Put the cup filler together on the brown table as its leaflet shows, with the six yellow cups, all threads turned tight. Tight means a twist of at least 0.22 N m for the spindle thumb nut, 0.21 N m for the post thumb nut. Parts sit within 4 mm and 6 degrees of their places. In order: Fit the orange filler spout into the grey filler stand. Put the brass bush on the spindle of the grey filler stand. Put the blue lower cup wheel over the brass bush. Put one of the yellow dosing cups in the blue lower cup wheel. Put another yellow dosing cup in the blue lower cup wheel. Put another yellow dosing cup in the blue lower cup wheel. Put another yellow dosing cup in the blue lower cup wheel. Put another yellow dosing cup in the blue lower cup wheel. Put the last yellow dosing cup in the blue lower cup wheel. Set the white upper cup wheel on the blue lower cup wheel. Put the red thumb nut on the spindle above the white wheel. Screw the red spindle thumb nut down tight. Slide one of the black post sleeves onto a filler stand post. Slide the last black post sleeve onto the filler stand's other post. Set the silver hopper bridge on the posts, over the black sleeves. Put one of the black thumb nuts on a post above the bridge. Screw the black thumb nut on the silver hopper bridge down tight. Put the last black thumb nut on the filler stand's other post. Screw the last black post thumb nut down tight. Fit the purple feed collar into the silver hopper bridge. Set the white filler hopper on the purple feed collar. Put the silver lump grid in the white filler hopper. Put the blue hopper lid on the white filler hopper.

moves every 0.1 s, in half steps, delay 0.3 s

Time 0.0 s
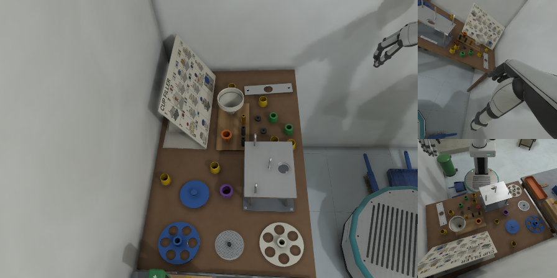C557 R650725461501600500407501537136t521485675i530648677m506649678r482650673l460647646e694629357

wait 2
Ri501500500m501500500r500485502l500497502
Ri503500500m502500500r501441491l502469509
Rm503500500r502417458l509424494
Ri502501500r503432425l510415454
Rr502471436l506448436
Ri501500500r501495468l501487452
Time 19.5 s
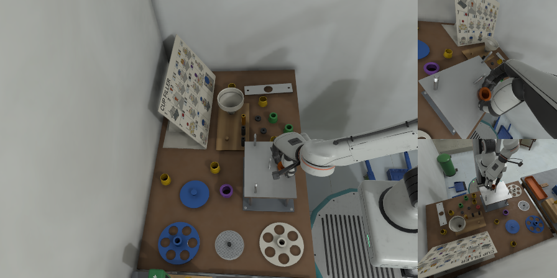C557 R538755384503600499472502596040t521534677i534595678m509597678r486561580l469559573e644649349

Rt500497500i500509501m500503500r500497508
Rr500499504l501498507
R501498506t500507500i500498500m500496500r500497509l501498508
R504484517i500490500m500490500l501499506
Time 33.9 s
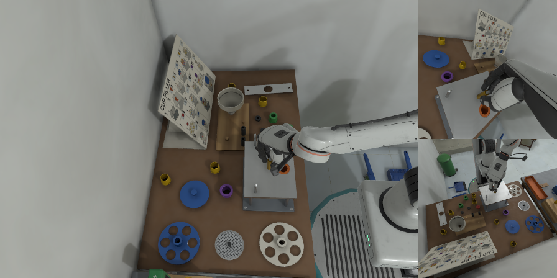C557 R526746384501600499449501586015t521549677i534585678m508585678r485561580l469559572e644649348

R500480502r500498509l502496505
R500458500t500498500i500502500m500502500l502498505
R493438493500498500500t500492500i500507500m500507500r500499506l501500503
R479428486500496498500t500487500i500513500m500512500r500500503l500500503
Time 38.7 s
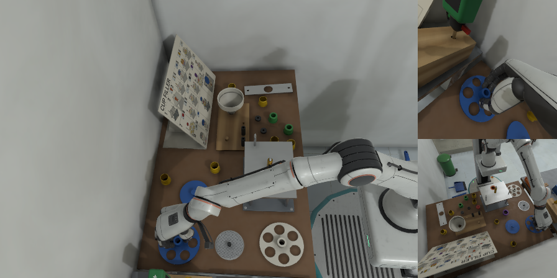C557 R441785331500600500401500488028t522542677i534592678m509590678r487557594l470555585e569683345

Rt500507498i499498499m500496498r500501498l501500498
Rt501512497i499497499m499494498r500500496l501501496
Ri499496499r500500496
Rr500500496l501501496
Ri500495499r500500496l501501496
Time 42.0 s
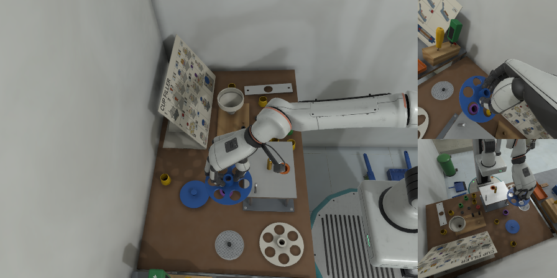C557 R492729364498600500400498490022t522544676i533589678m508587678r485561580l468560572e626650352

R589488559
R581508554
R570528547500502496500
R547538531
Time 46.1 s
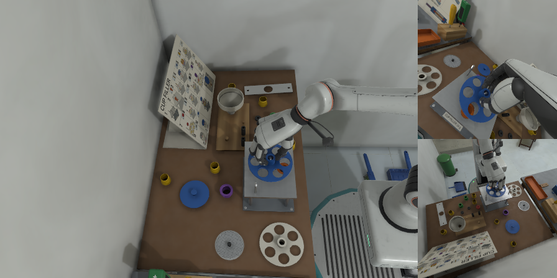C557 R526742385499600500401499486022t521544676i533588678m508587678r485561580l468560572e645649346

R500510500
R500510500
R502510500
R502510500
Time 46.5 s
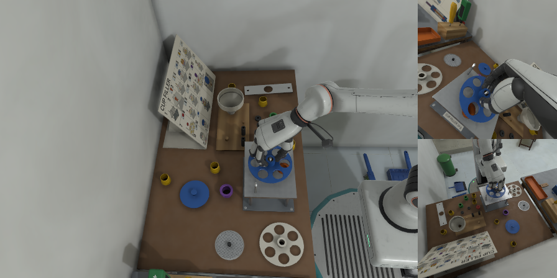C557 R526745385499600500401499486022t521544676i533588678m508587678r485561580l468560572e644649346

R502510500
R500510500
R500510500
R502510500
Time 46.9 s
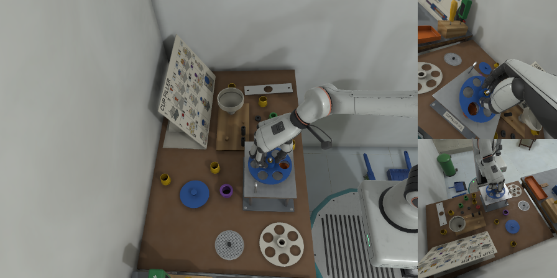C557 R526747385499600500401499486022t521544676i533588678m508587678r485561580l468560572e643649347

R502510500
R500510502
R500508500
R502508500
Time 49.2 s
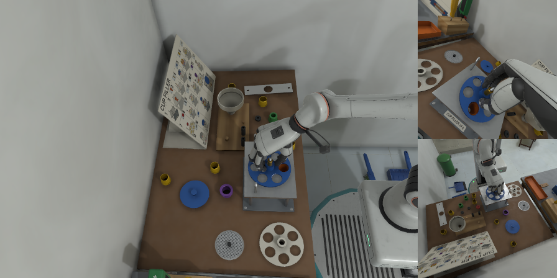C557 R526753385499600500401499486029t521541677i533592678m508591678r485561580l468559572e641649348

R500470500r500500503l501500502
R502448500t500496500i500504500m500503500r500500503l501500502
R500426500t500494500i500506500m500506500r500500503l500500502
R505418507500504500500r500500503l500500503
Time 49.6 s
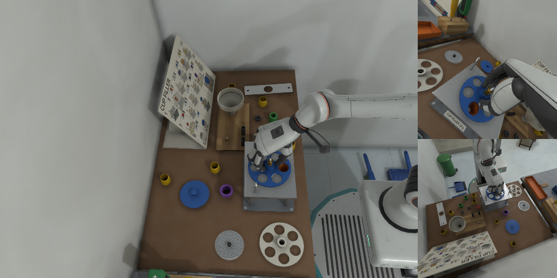C557 R526752385499600500401499486038t521537677i533596678m509597678r486557588l469556580e641649348

R520428524500514498500r500500503
R532452539500522498500l501500502
R539488548500530500500
R541518550500534498500
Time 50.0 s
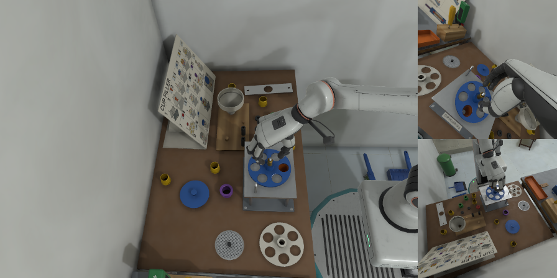C557 R526740385498600500401498486047t521532677i533600678m509601678r486557591l469556582e646649345

R540532546500534498500
R536536544500534498500
R534538542500536498500
R532538539502536498500
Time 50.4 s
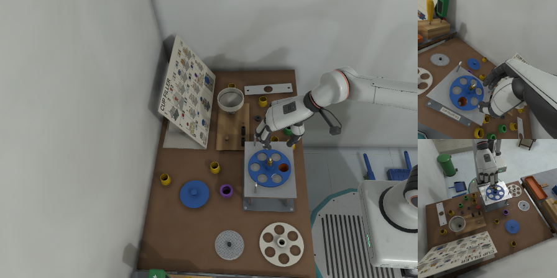C557 R535734395499600500400499509050t521531677i533602678m509603678r486557593l470556584e652650340

R532538539502534498500
R530540537502534498500
R528542537502534498500
R529542535502534498500
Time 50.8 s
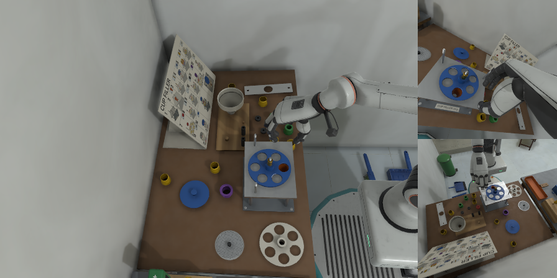C557 R541741403499600499405499532050t521531677i533602678m509603678r486557593l470556584e654651337

R530546537502536498500
R529548535502536498500
R529552533502534498500
R525556531502534498500
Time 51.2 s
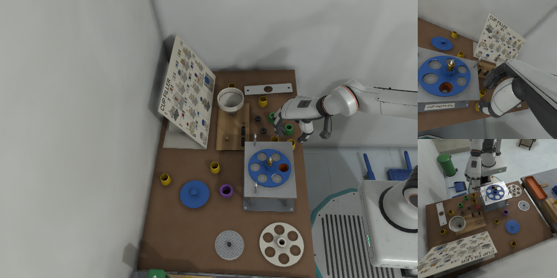C557 R548749411499600499417500555050t521531677i533602678m509603678r486557593l470556584e654651337

R522560526502532498500
R516560520502526498500
R509552509502518498500
R504538502502510498500
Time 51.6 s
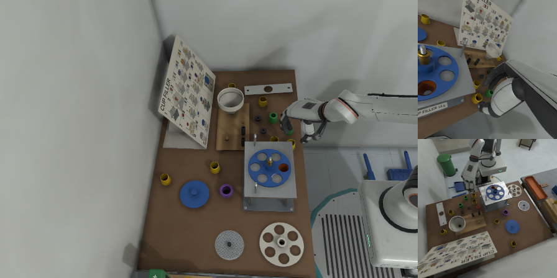C557 R555762419499600499437501577050t521531677i533602678m509603678r486557593l470556584e651650339

R502520500
R502506500
R502500500502500500500
hold
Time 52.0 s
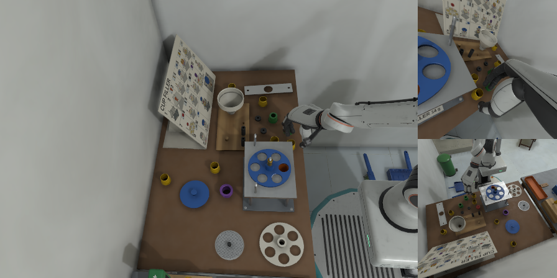C557 R557773422500600499449501586050t521531677i533602678m509603678r486557593l470556584e645649344

hold
R490508503
R483518508
R485532509
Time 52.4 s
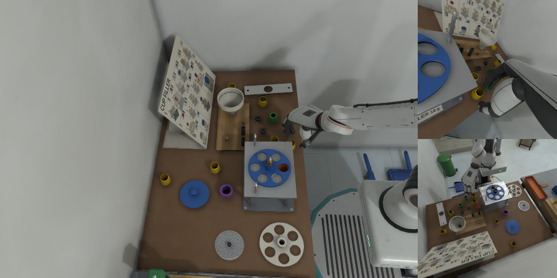C557 R557773422500600500449500586050t521531677i533602678m509603678r486557593l470556584e645649345

R491540505t500503500i500497500m500496499
R498536502500502500500i500499500m500498499
R500526500t501507499i500497500m500497499r500500498l500500499
R500512498t500501500i501500500m501500500r500500501l500499500
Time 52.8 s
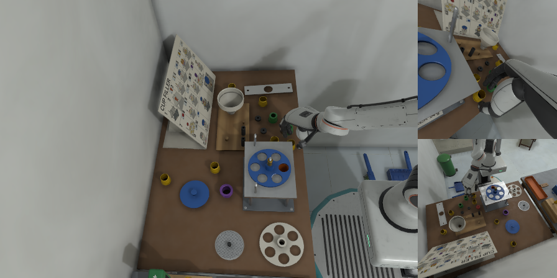C557 R554777423500600500449500586050t521531677i533602678m509603678r486557593l470556584e640649349

Rt500504500i500498500m500498500r500500499
Rt500500501i500498500r500500501
Rt500502500m500499500l501500500
Rt500506499i500496500m500497500r500500498l501501498
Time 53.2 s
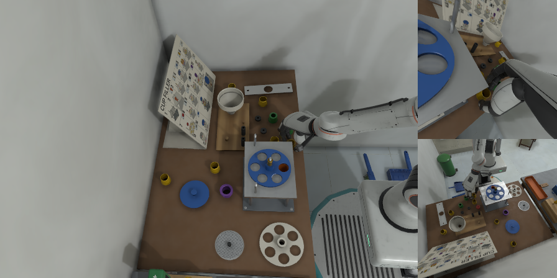C557 R554784423500600500450500586042t522536676i534599678m509599677r486557593l470556584e635649352

Rt500505500i500496500m500496501r500500501l500501500
Rt500504500i500495500m500496500r500500501l500500501
Rt500503500i500495500m500495500
Rt500504500i500495500m500495500
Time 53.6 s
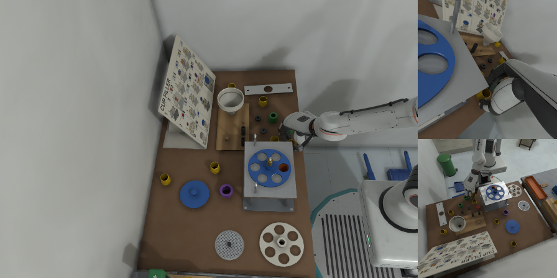C557 R554783423500600500450500586034t522540676i534595678m509597678r486557592l470556583e635649352

Rt500499500i500500499m500495500
Rt500501500i500498500m500499500
Rt500506498i499496499m500499499r500500499l500500499
Rt501512497i499494499m500497498r500500496l501500496
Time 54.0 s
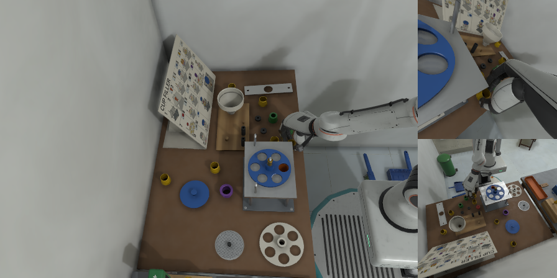C557 R554783423500600500450500586027t521542677i534591678m509591678r486557594l470555585e635649352

Rt501510498l501501496
Rt501509498r500500496l501501496
Rr500500496l501501496
Rr500500496
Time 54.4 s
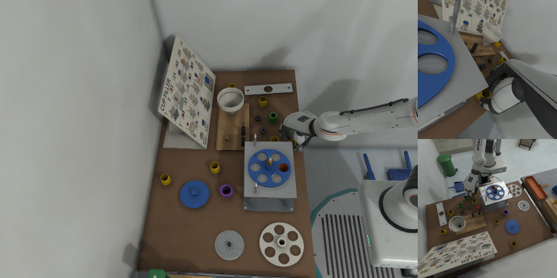C557 R554783423500600500450500586026t521543676i534590678m509591678r486557591l470555582e635649352

Rm500496499r500501496l500501497
R502496500t501510498i499494499r500501496l500501497
R502478500r500501496l500501497
R500456500i499494498r499501496l500501497
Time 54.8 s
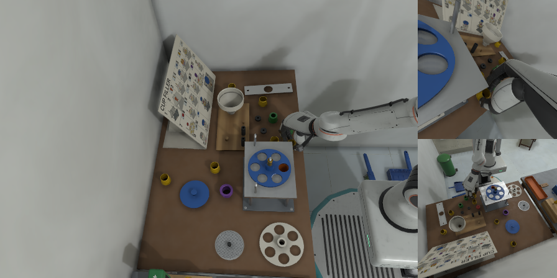C557 R554783423500600500450500586026t521543676i534590678m509591677r486557586l470557578e635649352

R498432500500502500500t501511497m500495498
R497416494500504500500t502512497i499493498r499502498l500501498
R495406487500506500500
R494404481498506498500r500502499
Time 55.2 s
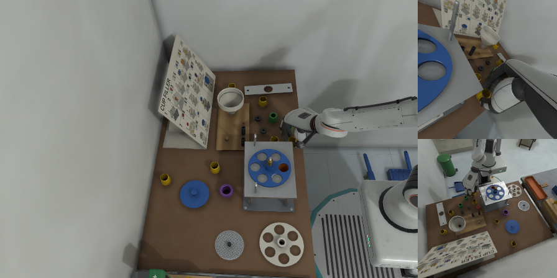C557 R554777424500600500450500587026t521543677i534590678m509590678r486558581l469558574e639649349

R489408469498506498500t501512497r500502499
R483418452498506498500
R476436433498508498500
R470456421498508498500
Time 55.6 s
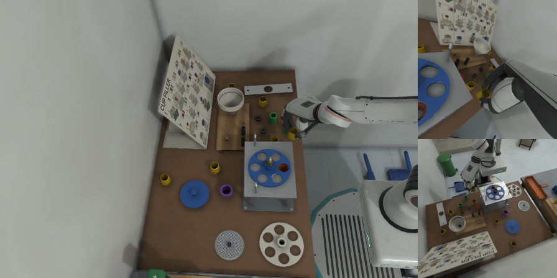C557 R553757421500600501454499589025t522543677i534590678m509590678r486560580l469559572e650650342

R467478410498506500500
R467496406496506500500
R467506410496506498500
R470510419496506498500
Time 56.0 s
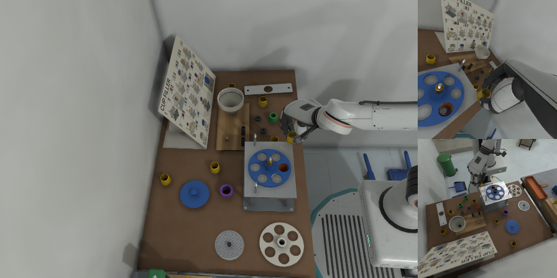C557 R547744406500600502460498592025t521543677i534590678m509590678r486561579l469559572e658651341

R476514437
R484516456
R492510479498500500500
hold
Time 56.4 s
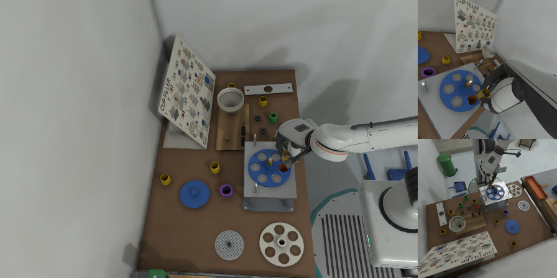C557 R541745387500600501465499594025t521543677i534590678m509590678r486561579l469559572e656651347

R500500500
hold
R500500500498500500500
R500504500498500502500
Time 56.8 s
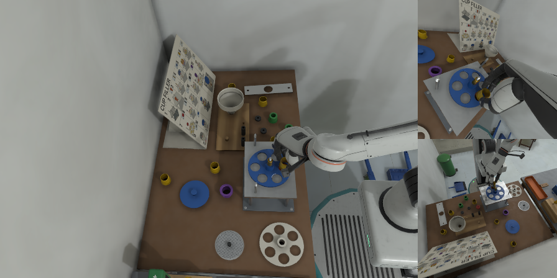C557 R539746383500600501465499594025t521543677i534590678m509590678r486561579l469559572e653650348

R498508500498500502500
R498508500498500502500
R498510502
R500508502
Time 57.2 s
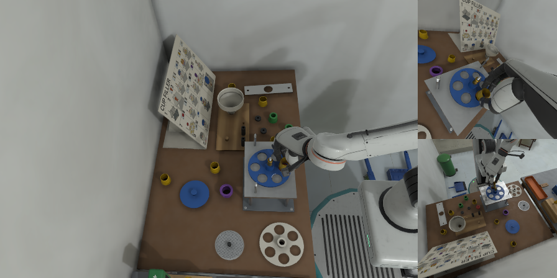C557 R539747383499600499465500594025t521543677i534590678m509590678r486561579l469559572e653650348

R502506502
R502504502
R502506500
R500506500
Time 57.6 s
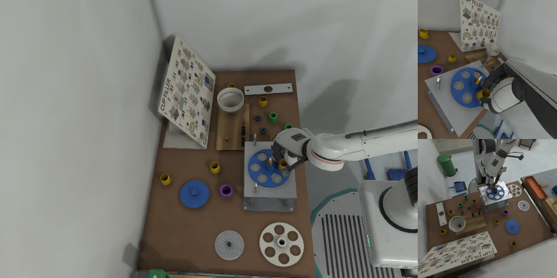C557 R538749383499600499465501594025t521543677i534590678m509590678r486561579l469559572e652650348

R500506500
hold
hold
Rt501509498i499495499m500496499
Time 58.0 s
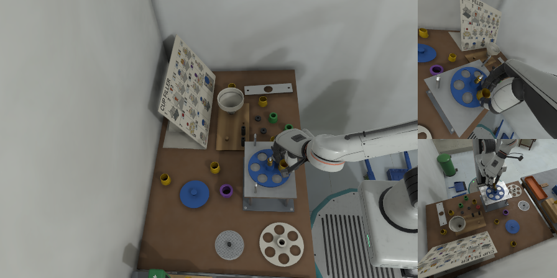C557 R538750383499600499465501594025t521543677i534590678m509590678r486561579l469559572e652650348

Rt500503499i500498499m500499499
Rt500499500i500501500m500501500
Rt500499500m500501500
Rt500499500i500502500m500502500
Rt500498500i500503500m500503500
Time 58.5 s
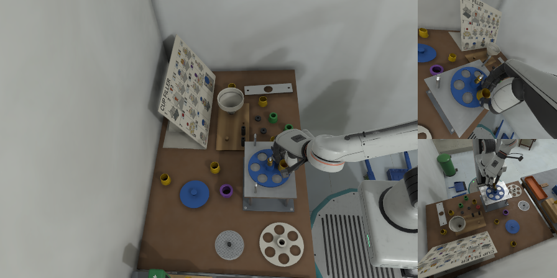C557 R538751383499600499465501594027t521542677i534590678m509591677r486561579l469559572e652650348

Rt500496500i500504500m500504500
Rm500502500r500499502l500499502
Ri500501500r500500505
Rr500498505l501497507
R500496500t500498500i500502500m500502500r500495506l501498505
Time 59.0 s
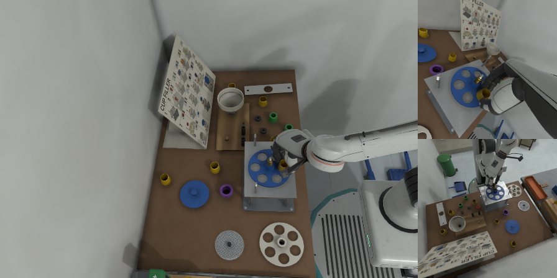C557 R538751383499600499465501594035t521539677i534595678m509595678r486561580l469559572e652650348

R500478500t500493500i500507500m500507500r500497506l502497505
R494456501r500498505l501498504
R472442501
R445442503500498500500r500500503l500500502
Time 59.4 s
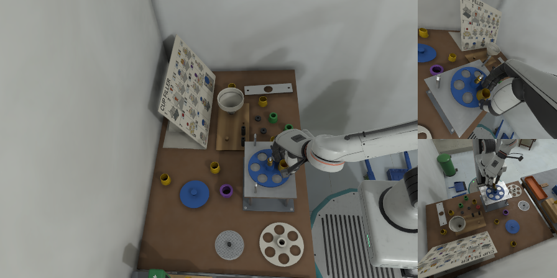C557 R538750383499600499465501594039t521536677i534597678m509596678r486557587l469556579e652650348

R421458504500496502500l500501502
R407478507498496504500r500501502
R403496508498496504500r500501502l501501502
R401506508499496506500
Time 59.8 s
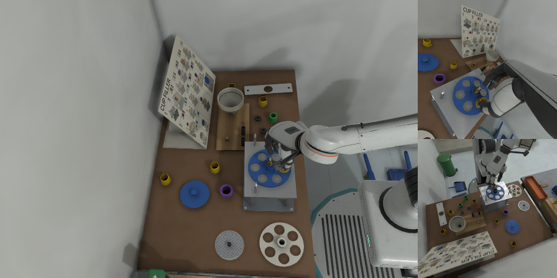C557 R530738384498600499464500593050t521531677i534602678m509602678r486556592l470554582e649650348

R401514506499496506500
R401516506497496508500
R403518508497496508500
R403520508499496508500
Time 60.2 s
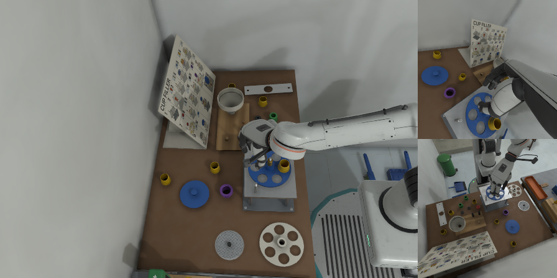C557 R508738385497600497461501592050t521531677i534602678m509602678r486557594l470555585e630649350

R405524507499496508500
R405526507499494510500
R405528507499494510500
R403528506497496510500
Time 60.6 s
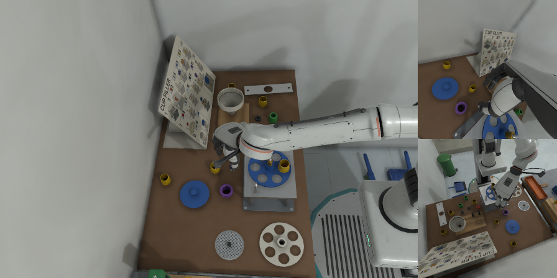C557 R486742387494600496458502591050t521530677i534602678m509602678r486557594l470555585e611653351

R407528507497496508500
R407530509499496508500
R407534509499496508500
R407538507499496510500
